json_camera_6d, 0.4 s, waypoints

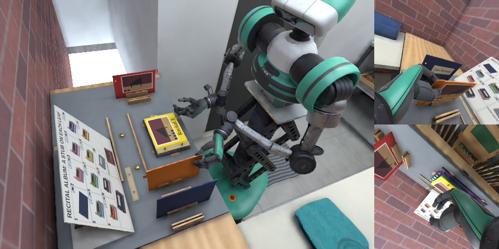R -40 -95 1062, -75 -14 -65, -55 68 48, 26, tips 15 26 125, 24 67 125, 6 67 125, -10 40 66, -21 39 60. L 33 137 869, -88 47 2, -37 -71 59, 0, tips 14 -40 124, 22 -54 125, 5 -54 125, -10 -40 59, -21 -40 53. Base. Camera 868, 11 -66 -74
{"right": {"position": [-0.040, -0.095, 1.062], "rotation": [-0.373, -0.716, 0.590, -0.549, 0.683, 0.481], "gripper": 0.026, "thumb": [0.015, 0.026, 0.125], "index": [0.024, 0.067, 0.125], "middle": [0.006, 0.067, 0.125], "ring": [-0.010, 0.040, 0.066], "little": [-0.021, 0.039, 0.060]}, "left": {"position": [0.033, 0.137, 0.869], "rotation": [-0.292, -0.515, -0.806, -0.374, -0.714, 0.592], "gripper": 0.000, "thumb": [0.014, -0.040, 0.124], "index": [0.022, -0.054, 0.125], "middle": [0.005, -0.054, 0.125], "ring": [-0.010, -0.040, 0.059], "little": [-0.021, -0.040, 0.053]}, "base": [0.000, 0.000, 0.000]}

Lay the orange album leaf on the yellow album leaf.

{"right": {"position": [-0.040, -0.095, 1.062], "rotation": [-0.373, -0.715, 0.591, -0.548, 0.684, 0.482], "gripper": 0.026, "thumb": [0.015, 0.026, 0.124], "index": [0.024, 0.067, 0.125], "middle": [0.007, 0.067, 0.125], "ring": [-0.010, 0.041, 0.066], "little": [-0.021, 0.039, 0.060]}, "left": {"position": [0.032, 0.085, 0.819], "rotation": [-0.306, -0.499, -0.811, -0.304, -0.755, 0.580], "gripper": 0.000, "thumb": [0.018, -0.064, 0.113], "index": [0.021, -0.041, 0.120], "middle": [0.005, -0.043, 0.119], "ring": [-0.011, -0.042, 0.057], "little": [-0.021, -0.041, 0.051]}, "base": [0.000, 0.000, 0.000]}
